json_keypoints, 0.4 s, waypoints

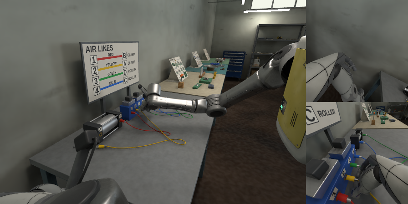R 786 -372 40, 58 15 -80, -4 -98 -21, 6, tips 17 35 122, 19 65 123, 7 48 68, -11 47 60. L 570 415 223, 50 -61 -61, -78 -63 0, 38, tips 13 -13 127, 17 -88 129, 6 -47 80, -11 -43 72. Base. Camera 295 546 490, 38 -86 -35, -91 -41 1
{"right": {"points": [715.5, -389.7, 135.6, 786.1, -359.3, 42.5, 785.2, -384.3, 37.2], "thumb": [17.1, 34.7, 121.7], "index": [18.9, 64.5, 123.4], "middle": [6.7, 48.3, 67.9], "ring": [-11.2, 47.2, 59.7]}, "left": {"points": [510.4, 489.1, 296.5, 547.4, 397.3, 222.8, 592.4, 433.5, 222.9], "thumb": [13.1, -13.4, 127.2], "index": [16.6, -88.1, 129.1], "middle": [6.3, -46.7, 80.2], "ring": [-10.9, -43.3, 71.6]}, "base": [0.0, 0.0, 0.000]}

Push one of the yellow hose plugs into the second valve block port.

{"right": {"points": [713.2, -390.0, 135.9, 783.7, -359.3, 42.9, 782.7, -385.0, 37.4], "thumb": [17.2, 34.6, 121.9], "index": [18.9, 66.6, 123.4], "middle": [6.7, 47.9, 76.7], "ring": [-11.2, 45.6, 67.6]}, "left": {"points": [510.5, 489.2, 296.4, 547.5, 397.3, 222.7, 592.6, 433.7, 222.8], "thumb": [13.3, -13.4, 127.2], "index": [16.6, -88.2, 129.1], "middle": [6.2, -46.7, 80.2], "ring": [-11.0, -43.3, 71.7]}, "base": [-0.2, 0.2, 0.000]}
